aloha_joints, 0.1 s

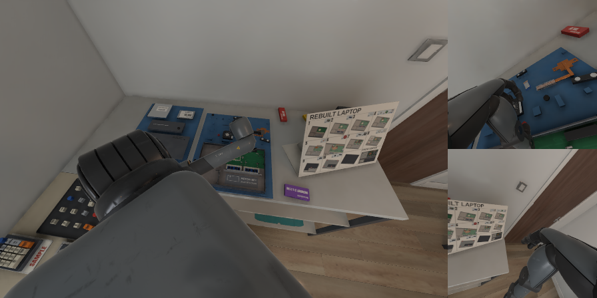R joints 59 74 -26 98 -108 88 -149, 582 -241 429, 0 0 -100, 100 0 0, 96, tips 17 -13 122, 29 106 123, 6 107 125, -18 107 121. L joints -5 25 -12 109 -12 -85 69, 489 374 56, 0 1 -100, -60 -80 -1, 29, tips 17 -15 108, 27 -78 109, 6 -44 75, -13 -40 66. Torso joints 737. Base. Head 48 55. Camera 100 54 661, 39 43 -82, 74 -68 0
[-0.089, 0.430, -0.211, 1.910, -0.215, -1.479, 1.208, 0.31, 0.017, -0.015, 0.108, 0.027, -0.078, 0.109, 0.006, -0.044, 0.075, -0.013, -0.040, 0.066, 1.029, 1.299, -0.457, 1.715, -1.879, 1.527, -2.592, 1.00, 0.017, -0.013, 0.122, 0.029, 0.106, 0.123, 0.006, 0.107, 0.125, -0.018, 0.107, 0.121, 0.737, 0.000, 0.000, 0.000, 0.829, 0.954]

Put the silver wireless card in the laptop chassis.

[0.048, 0.453, -0.161, 1.729, -0.165, -1.444, 1.206, 0.31, 0.017, -0.015, 0.108, 0.027, -0.078, 0.109, 0.006, -0.044, 0.075, -0.013, -0.040, 0.066, 1.028, 1.299, -0.457, 1.714, -1.879, 1.527, -2.593, 1.00, 0.017, -0.013, 0.122, 0.029, 0.106, 0.124, 0.006, 0.107, 0.125, -0.018, 0.107, 0.121, 0.737, 0.000, 0.000, -0.001, 0.828, 0.954]
